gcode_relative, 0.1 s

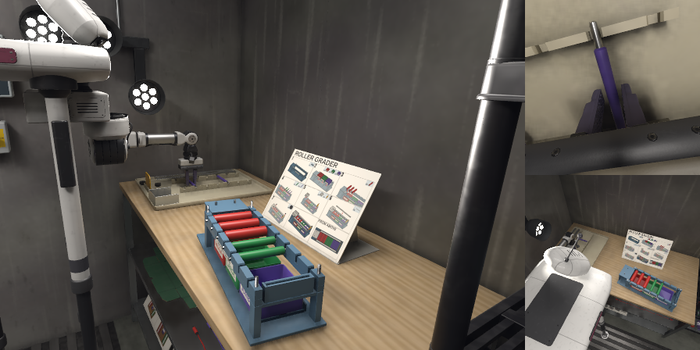R 649 373 26, 0 0 -100, -100 4 0, 25. Base. Camera 95 -1160 516, 52 81 -27, 85 -53 4

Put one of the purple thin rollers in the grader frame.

G91 G1 X0.0 Y0.0 Z0.0 A0.0 B0.0 C0.0 S0.1
